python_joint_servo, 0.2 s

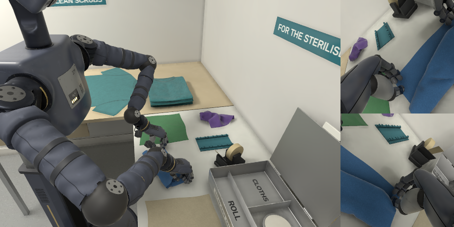R joints 67 31 -108 101 23 -43 67, 486 -34 864, 2 2 -100, 82 58 3, 5, tips 16 39 122, 21 58 124, 4 60 125, -13 57 122, -28 59 109. L joints 63 39 -117 124 10 -87 120, 382 142 865, 2 0 -100, -97 -23 -2, 10, tips 15 -33 125, 21 -59 125, 4 -58 125, -13 -59 121, -28 -60 109. Torso joints 812. Base. Camera 496 -663 1611, -6 83 -56, 100 6 -1
right.servo_j([1.165, 0.547, -1.888, 1.763, 0.409, -0.749, 1.177])
right.gripper.move(0.005)
right.move_thumb(0.016, 0.039, 0.122)
right.move_index(0.021, 0.058, 0.124)
right.move_middle(0.004, 0.060, 0.125)
right.move_ring(-0.013, 0.057, 0.122)
right.move_little(-0.028, 0.059, 0.109)
left.servo_j([1.092, 0.673, -2.046, 2.158, 0.167, -1.510, 2.095])
left.gripper.move(0.010)
left.move_thumb(0.015, -0.033, 0.125)
left.move_index(0.021, -0.059, 0.125)
left.move_middle(0.004, -0.058, 0.125)
left.move_ring(-0.013, -0.059, 0.121)
left.move_little(-0.028, -0.060, 0.109)
torso.move(0.812)
base.move(0.000, 0.000, 0.000)

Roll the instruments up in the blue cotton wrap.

right.servo_j([1.166, 0.547, -1.889, 1.761, 0.412, -0.747, 1.175])
right.gripper.move(0.007)
right.move_thumb(0.015, 0.036, 0.124)
right.move_index(0.021, 0.056, 0.125)
right.move_middle(0.004, 0.057, 0.126)
right.move_ring(-0.013, 0.052, 0.122)
right.move_little(-0.027, 0.054, 0.109)
left.servo_j([1.091, 0.672, -2.047, 2.151, 0.165, -1.507, 2.096])
left.gripper.move(0.001)
left.move_thumb(0.015, -0.039, 0.125)
left.move_index(0.021, -0.054, 0.125)
left.move_middle(0.004, -0.053, 0.125)
left.move_ring(-0.013, -0.054, 0.121)
left.move_little(-0.028, -0.055, 0.109)
